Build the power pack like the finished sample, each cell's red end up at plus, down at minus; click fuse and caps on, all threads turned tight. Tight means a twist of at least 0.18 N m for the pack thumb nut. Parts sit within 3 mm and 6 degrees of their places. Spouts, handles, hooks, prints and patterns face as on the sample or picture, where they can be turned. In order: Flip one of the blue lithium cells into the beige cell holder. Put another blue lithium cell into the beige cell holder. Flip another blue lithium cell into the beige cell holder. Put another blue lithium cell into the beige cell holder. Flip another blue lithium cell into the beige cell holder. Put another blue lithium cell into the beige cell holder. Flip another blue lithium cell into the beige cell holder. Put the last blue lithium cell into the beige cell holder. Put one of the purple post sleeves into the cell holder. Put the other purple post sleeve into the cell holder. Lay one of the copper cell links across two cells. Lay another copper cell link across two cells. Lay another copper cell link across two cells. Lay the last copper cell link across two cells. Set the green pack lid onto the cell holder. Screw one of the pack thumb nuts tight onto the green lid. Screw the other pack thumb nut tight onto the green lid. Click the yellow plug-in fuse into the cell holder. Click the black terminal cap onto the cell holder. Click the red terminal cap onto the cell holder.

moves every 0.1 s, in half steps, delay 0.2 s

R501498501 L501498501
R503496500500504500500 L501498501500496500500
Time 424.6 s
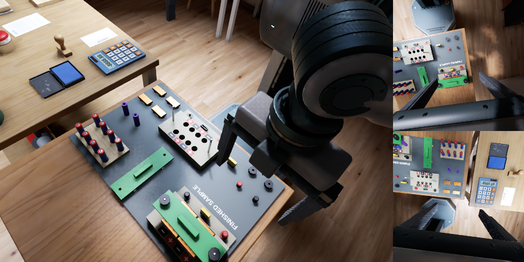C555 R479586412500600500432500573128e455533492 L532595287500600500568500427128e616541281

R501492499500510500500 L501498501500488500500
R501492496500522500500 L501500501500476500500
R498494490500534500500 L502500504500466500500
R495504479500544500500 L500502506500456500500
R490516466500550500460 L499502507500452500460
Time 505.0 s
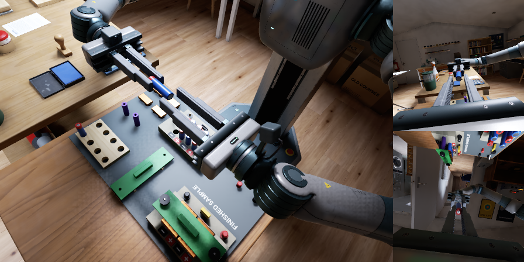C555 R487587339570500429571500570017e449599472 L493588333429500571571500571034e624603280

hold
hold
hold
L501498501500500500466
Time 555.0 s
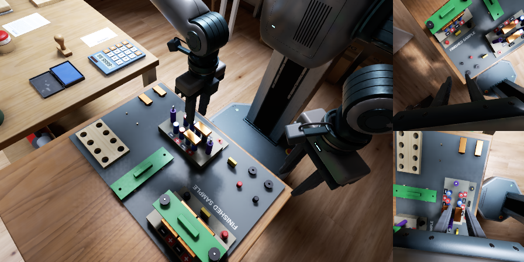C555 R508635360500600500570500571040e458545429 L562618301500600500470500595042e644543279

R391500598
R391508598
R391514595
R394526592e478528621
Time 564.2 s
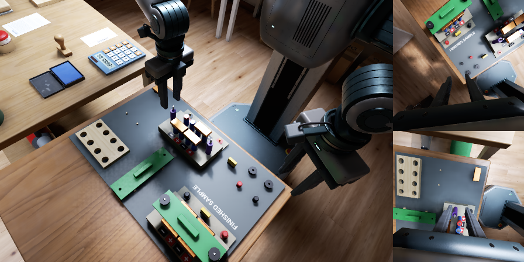C555 R490640378500600500570500571040e450550450 L562618301500600500470500595042e644543279

R452550632e485540638
R458554616e491540619
R467554592e495538594
R478548559
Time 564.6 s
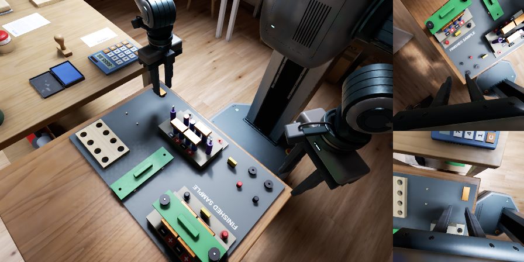C555 R482648398500600500570500571040e447555472 L562618301500600500470500595042e644543279

R489538533
R495524514
R499512507
hold
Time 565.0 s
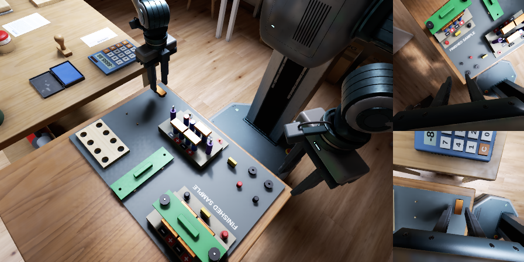C555 R479655406500600500570500571040e447559479 L562618301500600500470500595042e644543279

hold
R501500501
hold
hold
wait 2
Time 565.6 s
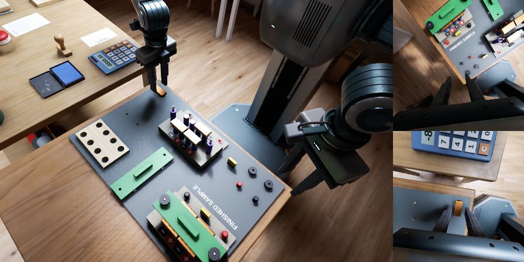C555 R479656406500600500571500571040e447560479 L562618301500600500470500595042e644543279

R503498500
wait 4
R501506499
R501516496
R501524496
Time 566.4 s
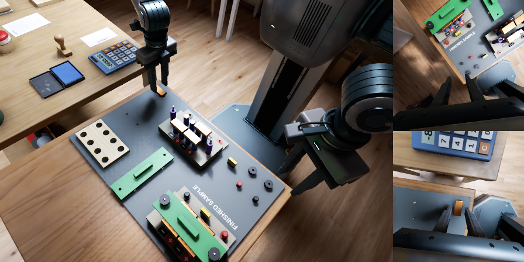C555 R479656406500600500571500571040e447560479 L562618301500600500470500595042e644543279

R503528497
R503524500
R501520501
hold
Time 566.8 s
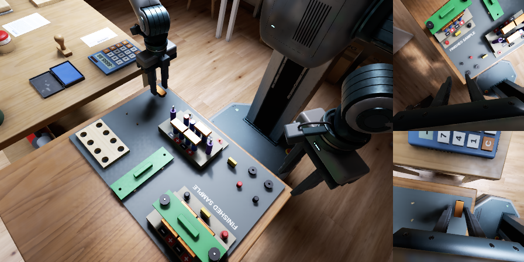C555 R479660405500600501571500571040e446562477 L562618301500600500470500595042e644543279

R501506501
hold
hold
R501498501500502500460
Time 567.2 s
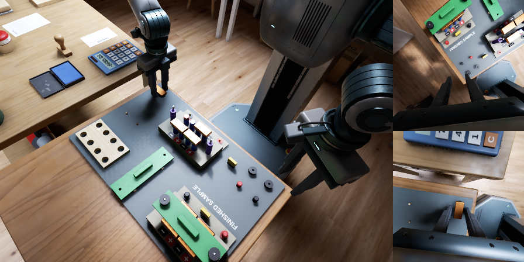C555 R479661405500600500571500571040e446563477 L562618301500600500470500595042e644543279

hold
hold
hold
R503488497
R507468493
